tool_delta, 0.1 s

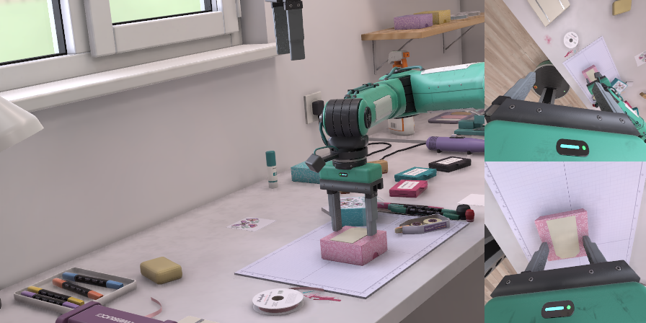R 167 472 1466, 0 100 -1, -77 0 63, 66. L 63 109 1247, 0 100 0, -13 0 99, 110. Camera 532, -2 22 98, 100 10 0

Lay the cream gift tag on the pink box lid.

R497502472500500500503 L500500500
